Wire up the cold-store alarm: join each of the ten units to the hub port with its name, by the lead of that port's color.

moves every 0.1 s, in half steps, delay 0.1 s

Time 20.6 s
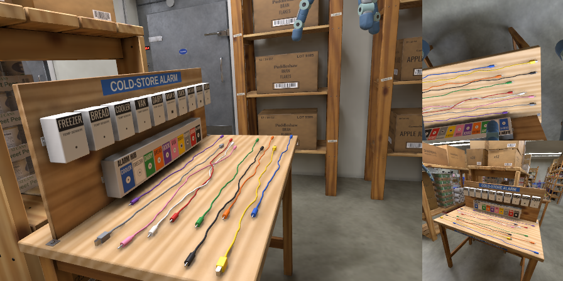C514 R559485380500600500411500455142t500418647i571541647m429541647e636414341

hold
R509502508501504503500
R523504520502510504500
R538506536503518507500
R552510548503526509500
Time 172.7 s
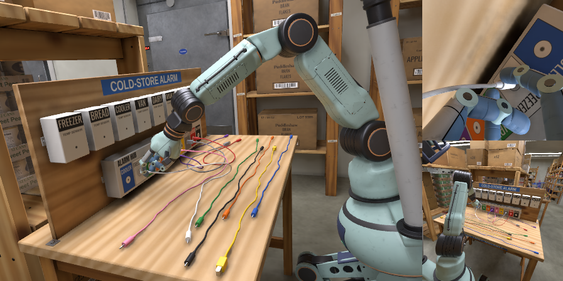C514 R447572452445581520424441528026t500529602i515508645m485508645e558482452

Rt500500501i494497497m506497497
Ri494497497m506497497
Ri495497497m505497497
Ri495497497m505497497
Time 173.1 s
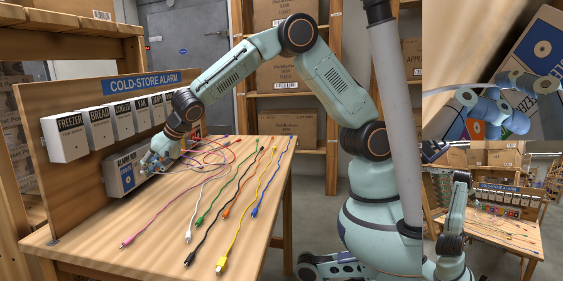C514 R447572452445581520424441528018t500529602i509505642m490505642e558482452

Rt500499500i495497497m505497497
Ri495498497m505498497
hold
R500500500t500500498
R490500504
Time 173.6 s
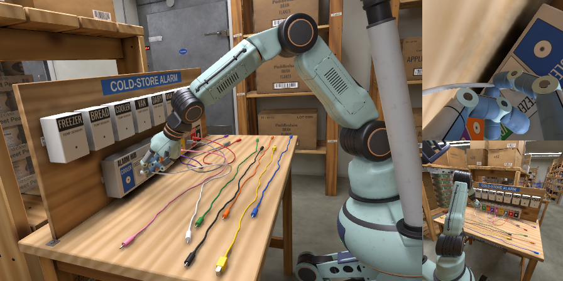C514 R447572452445581520424441528016t500528602i509504641m491504642e558482452

R482500509t500500498
R474500512i496501499m504501499
R468498513t500500501i497503500m503504500
R464496513500500500500i498507502m499506502
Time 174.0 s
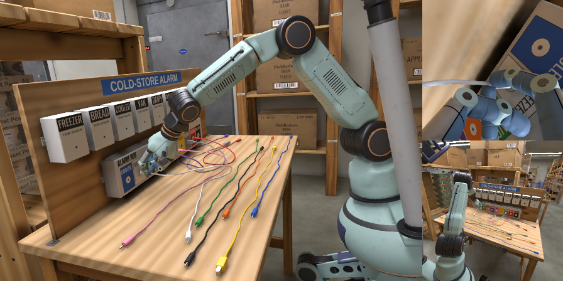C514 R444572453445581520424442528015t500528600i509498639m491498639e556484452

R461494513
R469500510
R479504508
R495504503t500499499
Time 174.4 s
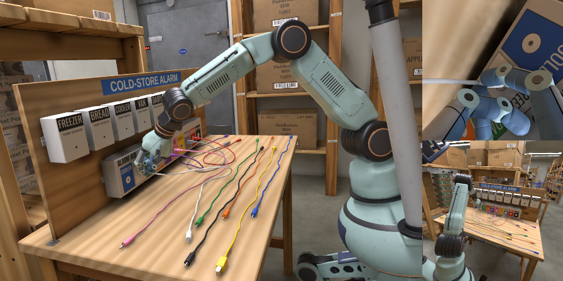C514 R440572454446582520423443528022t500528601i508489635m490489635e553486452

R509506499
R517506497t500500498i499508503m500507503
R520504494i498503501m500503501
Ri496499498m502498499
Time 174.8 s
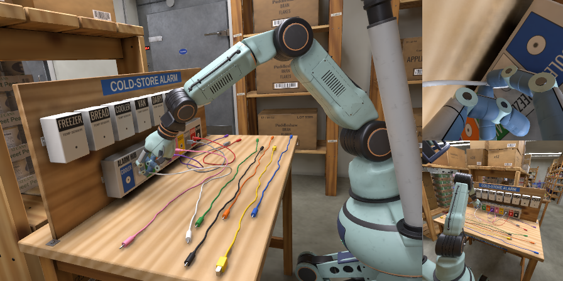C514 R443572453445581520424442528015t500527600i509498639m490498639e555484452

R506502498t500500501i499499499m500499500
Rt500500501i499501500
Rt500499499i499503501
Rt500499499i505503501m503506502
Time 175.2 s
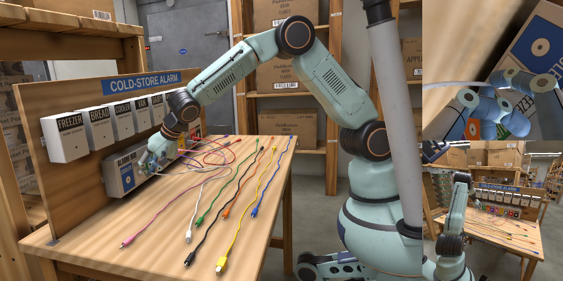C514 R444573453445581520424442528015t500528600i509499640m490498639e556484452

Rt500499499i504501500m496510505
Rt500500498i505500499m496510504
Rt500500499i504501500m495510504
Ri505505502m493506504
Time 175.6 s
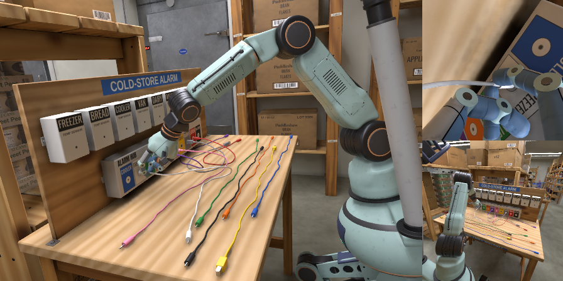C514 R445573453445581520424442528019t500527599i513501640m488506643e556484452

Rt500500501i506508504m493504503
Ri504507503
Rt500501502i502505503
Rt500501502m499500500
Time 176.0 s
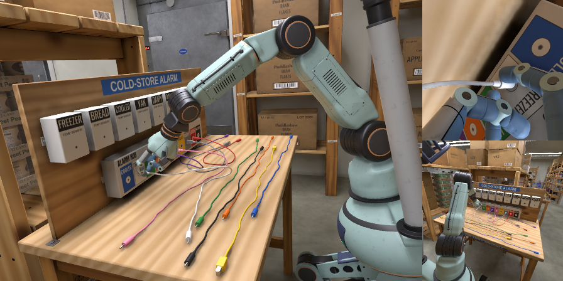C514 R445573453445581520424442528030t500527598i518508643m481511647e556484452

Rt500501503i500502502
Ri501501502
Ri501501502
Rt500500501
R502498499
R508482497
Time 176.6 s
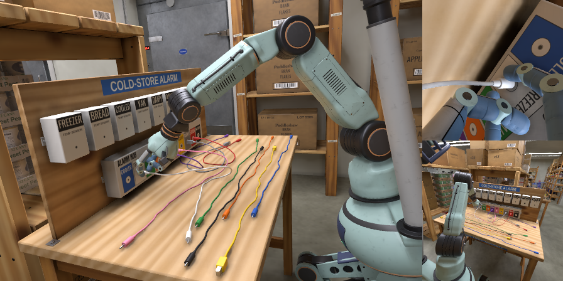C514 R445573453445581520424442528033t500528602i520511647m480512647e556484452

R518462495
R536458515
R551464539
R562476560500504500500
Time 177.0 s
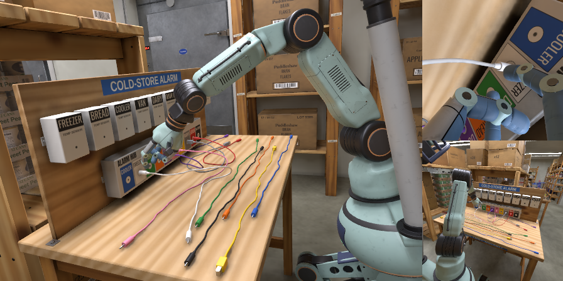C514 R450565455445581520424442528033t500528602i520511647m480512647e562480453

R565488570500510500500
R563496574502520499500
R560498573501530497500
R561500575499536498500
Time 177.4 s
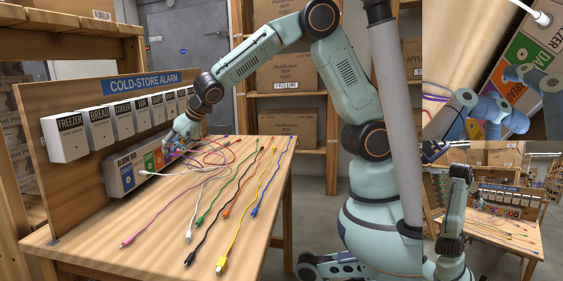C514 R464563470447581526427441536033t500528603i520511647m480512647e574474457

R565500577500538500500
R567500580502536499500
R565502580502534499500
R566502582502534499500
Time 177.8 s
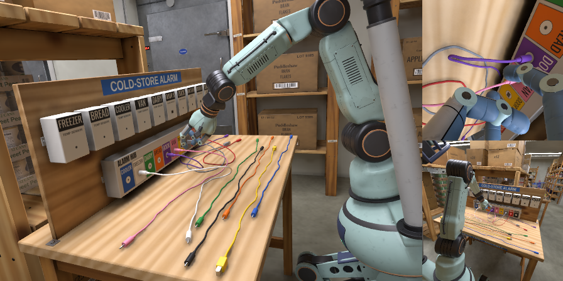C514 R479563488456581538440442554033t500528602i520511647m480512647e582471458

R567502583502534499500
R566502582501532497500
R565502580499530498500
R566504582500532500500
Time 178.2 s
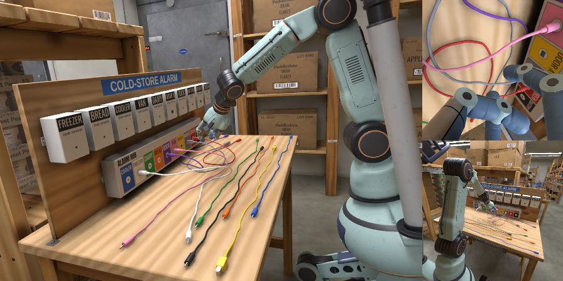C514 R494563506467581548454442567033t500528602i520511647m480512647e587469459

R565504580502532499500
R566504582502532499500
R565504584502532499500
R565506584502532499500
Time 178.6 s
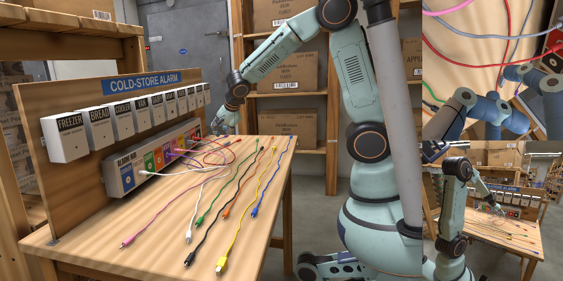C514 R508564524479581554471442576033t500528603i520511647m480512647e589469459

R564508583502532499500
R564506583502534499500
R564506583502536499500
R563508581500536500500
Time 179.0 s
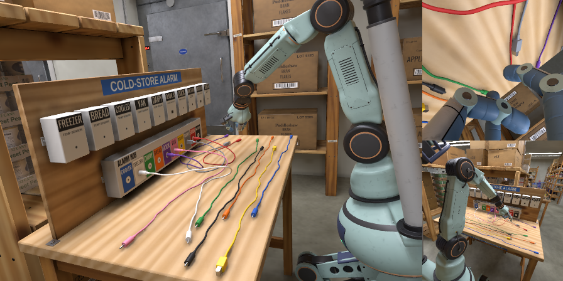C514 R523566542493581558491442581033t500528602i520511647m480512647e587469461

R561510578500536500500
R561510578502532499500
R557512575502526499500
R554512570502516499500
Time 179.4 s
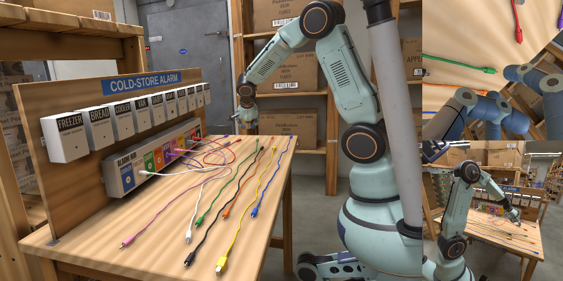C514 R537568559507582557511442581033t500528603i520511647m480512647e583472467

R548514562
R539516546
R524516530
R512510516
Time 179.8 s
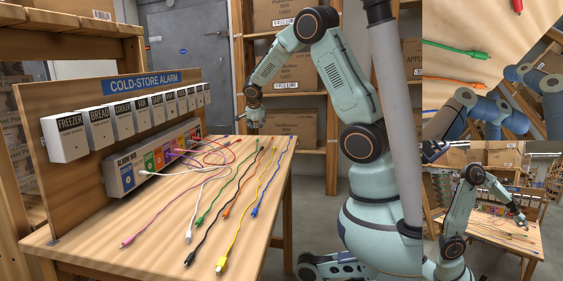C514 R546571571510581557514442580033t500528602i520511647m480512647e580474473

hold
hold
hold
R497516499
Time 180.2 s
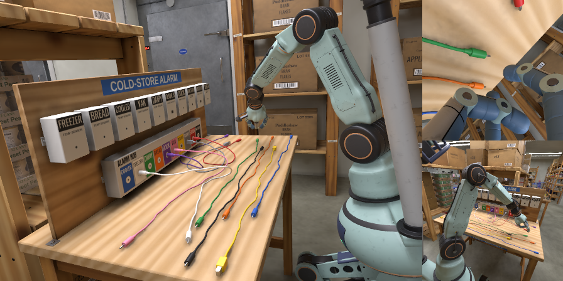C514 R548572573510581558514442580033t500528603i520511647m480512647e580474475

R498530497
R497542495500498500500
R498546494
R498544497
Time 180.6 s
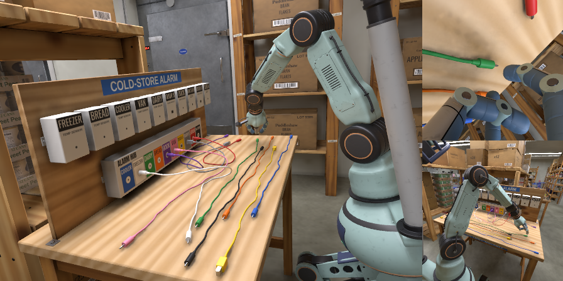C514 R547579572510581558514441580033t500528602i520511647m480512647e578476477

R499540498
R500528500
R502518499
hold
